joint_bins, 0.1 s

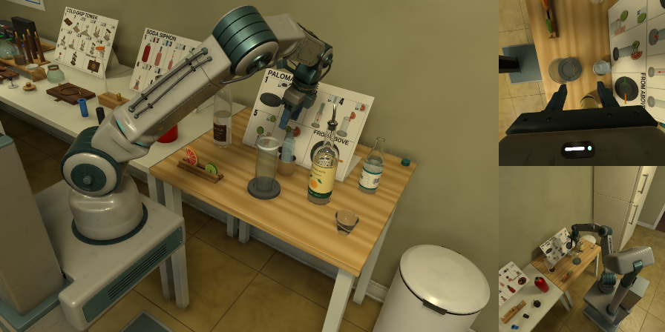R joints 54 47 53 85 -23 65 90, 601 -152 248, 4 26 -97, 100 -3 3, 58. Torso joints 597. Base. Camera -302 -602 774, 69 44 -57, 57 -82 4

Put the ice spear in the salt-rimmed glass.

112 133 122 112 118 137 129 135 128 128 128 128
